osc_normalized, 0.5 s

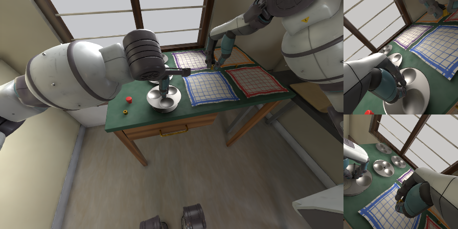R 623 -282 978, 0 0 -100, 96 26 0, 6, tips 22 45 153, 33 70 155, 9 73 155. L 624 -73 873, 2 -1 -100, -97 26 -3, 2, tips 23 -46 153, 33 -70 155, 9 -68 155. Base. Head -14 54. Camera 247 -17 1228, 57 -14 -81, -24 -97 0

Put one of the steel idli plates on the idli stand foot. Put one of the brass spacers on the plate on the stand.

[0.000, 0.000, 0.000, 0.000, 0.000, 0.000, 1.00, 0.000, 0.000, 0.000, 0.000, 0.000, 0.000, 0.000, 0.000, 0.000, -0.001, -0.001, -0.058, 0.000, 0.000, 0.000, 1.00, 0.000, 0.000, 0.000, 0.000, 0.000, 0.000, 0.000, 0.000, 0.000, 0.000, 0.000, 0.000, 0.000, 0.000]
